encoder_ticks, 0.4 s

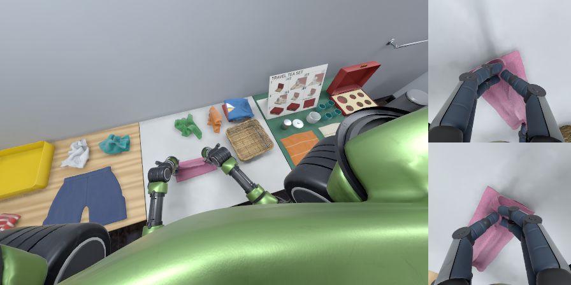R joints -26 -20 111 8 -48 164, 383 -67 826, 8 0 -100, -79 -61 -7, 0, tips 0 -10 144, 12 5 147, -12 4 147. L joints -12 -24 114 14 -48 157, 381 137 827, 8 0 -100, 87 -49 7, 0, tips 0 10 146, 12 -3 147, -12 -5 146. Torso joints 697. Base. Camera 91 -17 1682, 42 -12 -90, -27 -96 0
1755,1826,3311,2141,1500,3913,0,0,-10,144,12,5,147,-12,4,147,1907,1777,3345,2206,1507,3831,0,0,10,146,12,-3,147,-12,-5,146,697,0,0,2048

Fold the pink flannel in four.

1746,1808,3349,2135,1480,3921,0,0,18,128,12,-17,134,-12,-19,134,1904,1764,3372,2209,1486,3826,0,0,-19,128,12,20,134,-12,16,135,697,0,0,2048
